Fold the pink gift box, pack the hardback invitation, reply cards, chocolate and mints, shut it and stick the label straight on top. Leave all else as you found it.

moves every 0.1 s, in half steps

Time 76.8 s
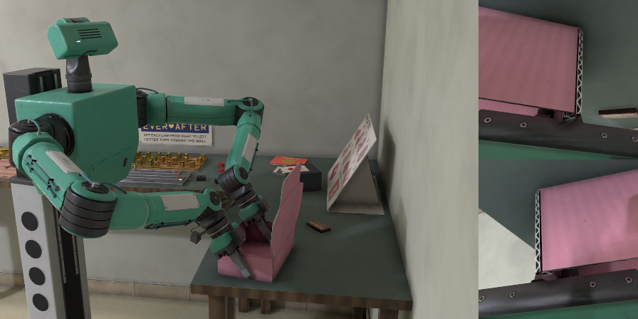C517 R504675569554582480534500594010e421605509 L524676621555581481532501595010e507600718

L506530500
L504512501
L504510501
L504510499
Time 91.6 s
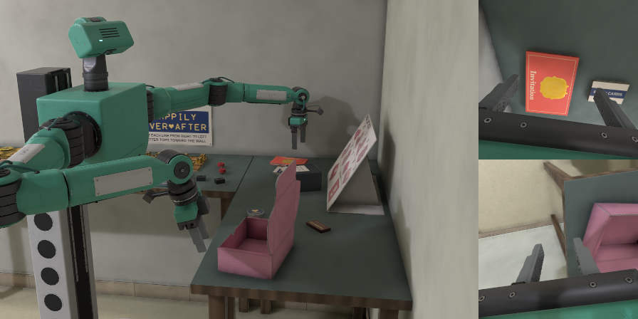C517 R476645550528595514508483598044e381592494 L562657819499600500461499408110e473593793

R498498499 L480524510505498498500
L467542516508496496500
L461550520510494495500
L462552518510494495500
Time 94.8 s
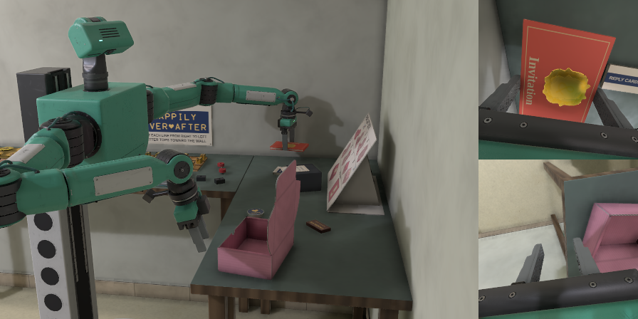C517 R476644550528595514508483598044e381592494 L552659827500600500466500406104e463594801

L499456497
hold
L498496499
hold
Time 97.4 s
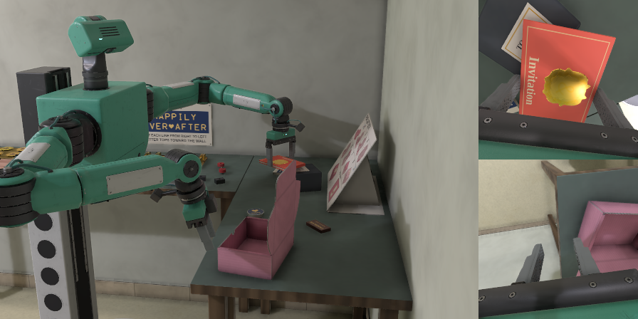C517 R480645554527595515504483599044e387592495 L538656748501600500422501438104e460592802

L477498390497522501500
L479498391499520502500
L479498391500522500500
L479498391500522500500
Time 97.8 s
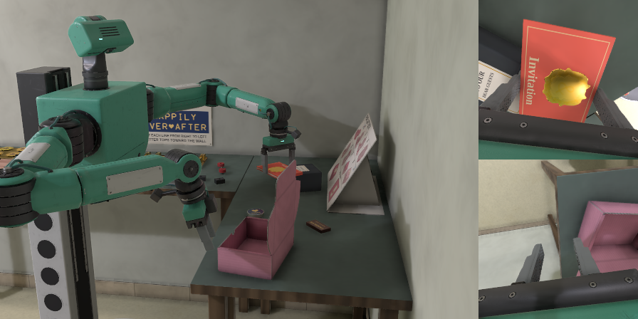C517 R480645554527595515504483599044e387592495 L534656725500600500413500451104e470594796

L478498393500522500500
L479498391500522500500
L479500391498522499500
L478500393498522499500
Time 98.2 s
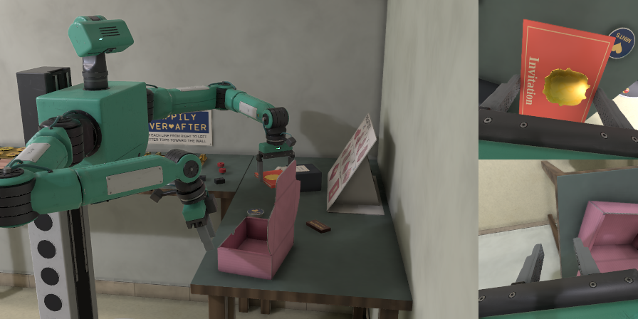C517 R480645554527595515504483599044e387592495 L530656702500600500406500465104e482596785

L478498393500522500500
L478498393500520500500
L479498391500520500500
L480498393498522499500
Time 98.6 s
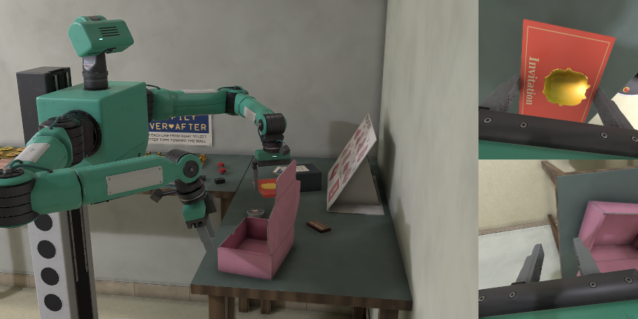C517 R480645554527595515504483599044e387592495 L526656680500600500402500480104e494598770

L480498393498522499500
L478500393500522500500
Re505500498 L478500393500522500500e546430400
L478498393498522499500
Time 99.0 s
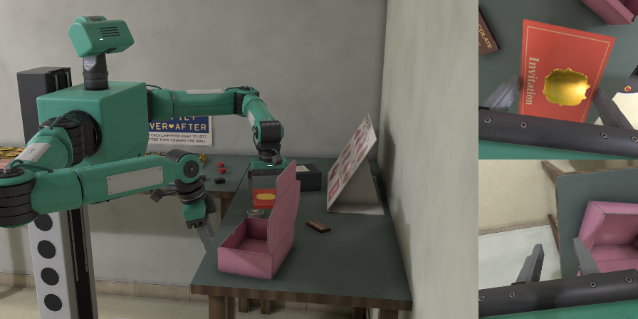C517 R480645554527595515504483599044e387592495 L522657657500600501400500496104e503594751

L484494395498520499500
L478500393500522500500
L482498394500522500500
L480498395498522499500
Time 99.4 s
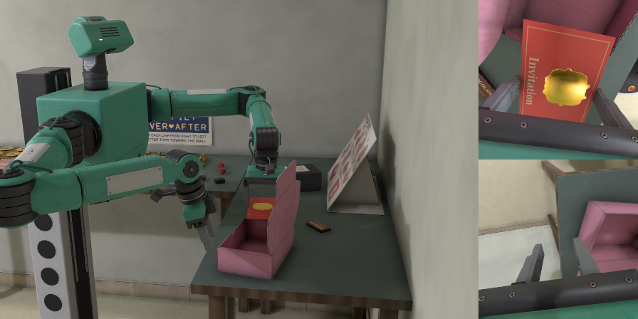C517 R480645554527595515504483599044e387592495 L518657634499600501401499512104e509591729

L480498395498522499500
L480498395499522497500
L480498393498522499500
L481498392498522499500
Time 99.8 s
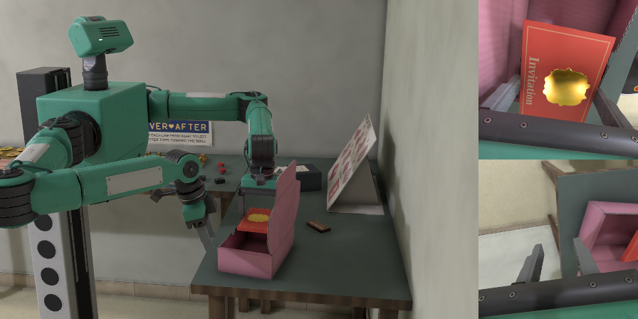C517 R480645554527595515504483599044e387592495 L514657612500600500404499527104e509592707

L482498400498520499500
L486498438499512497500
L495498479
hold
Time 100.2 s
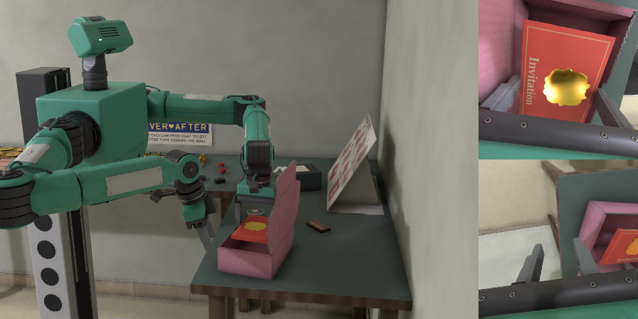C517 R480645554528595515504483598044e387592495 L512657600501600500406500535104e507593694

hold
hold
hold
hold
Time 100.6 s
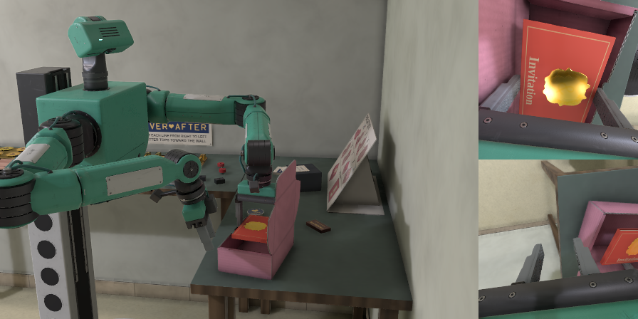C517 R480645554528595515504483598044e387592495 L512657600500600500406500534104e507593694

L501498504
hold
hold
hold
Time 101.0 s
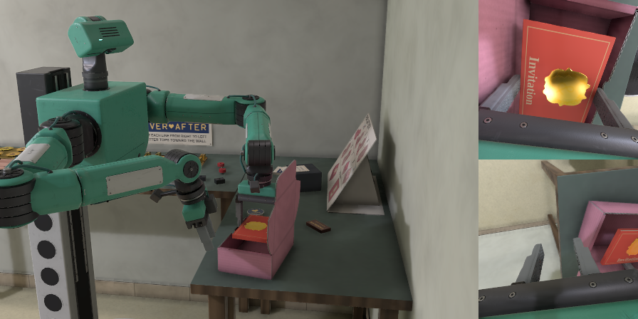C517 R480645554528595515504483598044e387592495 L512657601500600500406500534104e507593694

L499528504500502500500
L500560506
L502578507e497540490
L501572503e496538494
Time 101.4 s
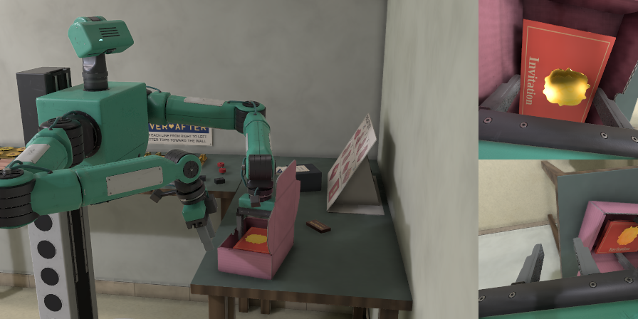C517 R480645554527595515504483599044e387592495 L513669601500600500406500535104e507598694

L497560501e495534490
L497542501e496526494
L499520504e498514495
L499506504500500500510e499506497
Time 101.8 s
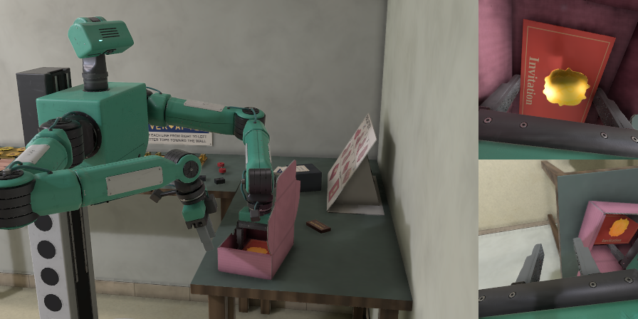C517 R480645554528595515504483598044e387592495 L512677601500600500406500535104e506603693

L499498502e499500497
hold
hold
hold
hold
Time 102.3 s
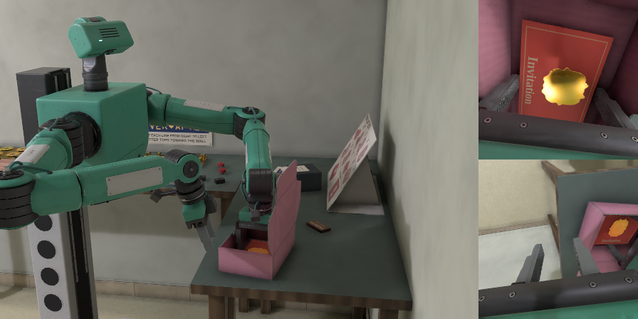C517 R480645554528595515504483598044e387592495 L513677601500600500406500535110e506603693

R498498506491468495500 L499466502
R499498508484444490500 L499434502
R498496506486456491500 L499406502
R499496504 L498406512500500500492
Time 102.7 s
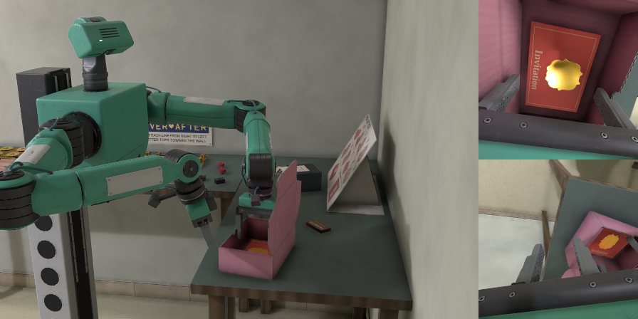C517 R480645554528595515477492597044e387592495 L513664601500600500406500535109e507597694

R499498504498496499500 L502432547
L509474588500500500492
L516496612
L515500613499500502492
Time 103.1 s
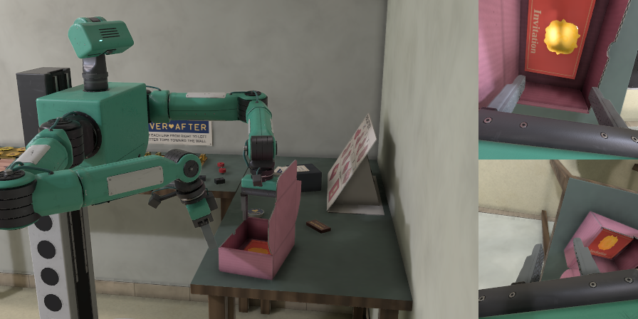C517 R480645555528595515476492597044e388592495 L515658619501600500406501535086e509592709

L512498610
L512498610500500500494
L514498611
L514498611
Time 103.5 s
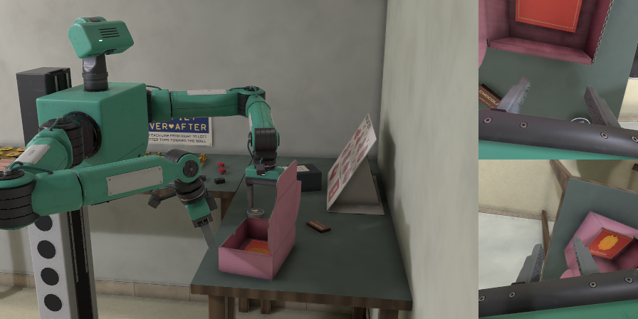C517 R480645555528595515476492597044e387592495 L518658641500600499406501535080e508591731

L513498613502498501500e477494600
L514498611e472490596
L514496611
L514496611500500500500
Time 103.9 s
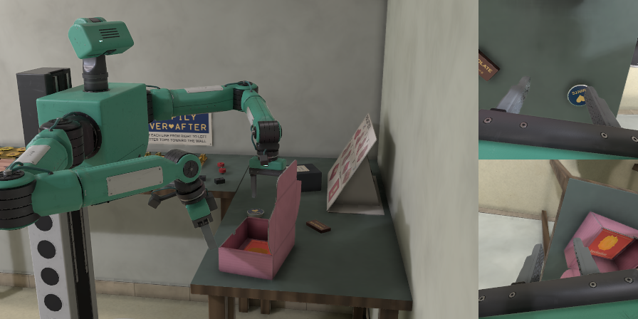C517 R480645555528595515476492597044e387593495 L522658664500600500406500534080e503590753

L514496611
L514500611
R497498501 L515498609
L517498610e448498575
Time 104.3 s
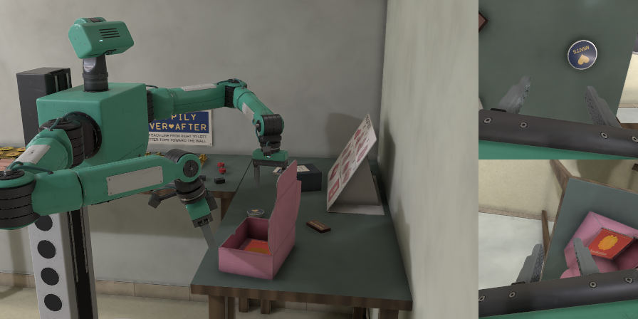C517 R480645555528595515476492597044e387593495 L525657687500600499406500535080e493591772

L515498609e445496572
L514498611501498498500e443498567
L513498613e439502565
L514498611e439500559
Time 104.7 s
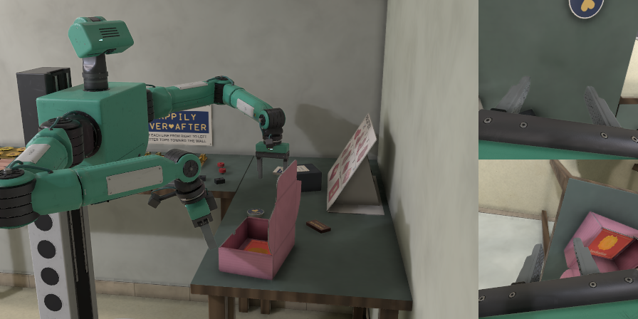C517 R480645555528595515476492597044e387592495 L528657710500600499406501534080e480590787

L515498609
L517498610
L517496610
L514498611
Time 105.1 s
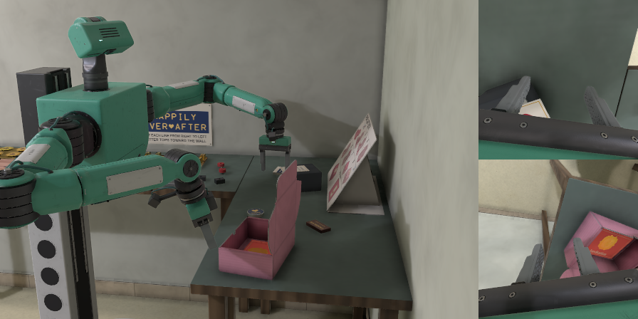C517 R480645555528595515476492597044e387592495 L532657733500600499406500534080e467591798

L514498611
L515498609503498499500
L515498609
L515498609
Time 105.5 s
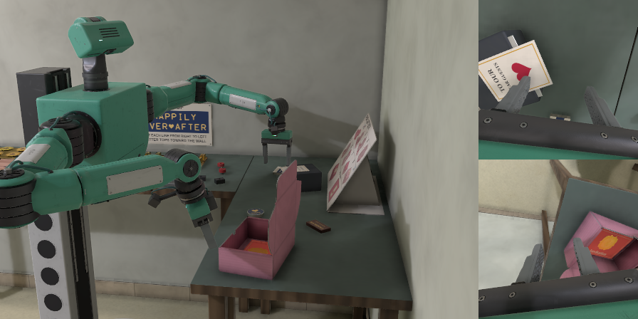C517 R480645555528595515476492597044e387592495 L535657756500600500406500533080e457592805

L515496609
L515496609
L515498609
L515500603
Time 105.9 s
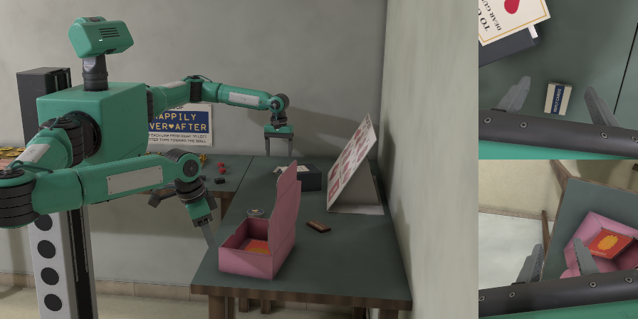C517 R480645555528595515476492597044e387592495 L538657778500600499406500533080e450592808

L512506593
L511518578
Re504500499 L507548558e508500496
L504572537
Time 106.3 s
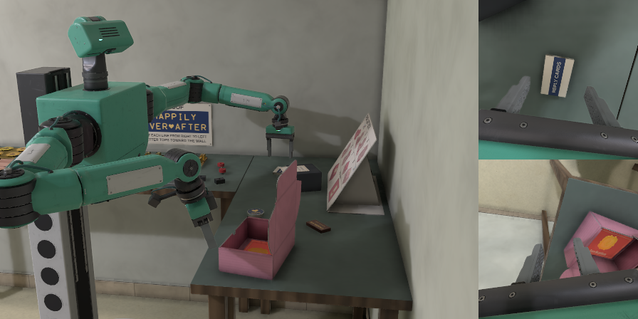C517 R480645555528595515476492597044e387592495 L540664793500600499406500533080e449593808

L500554517
L498522506
L498498499501498498500
hold
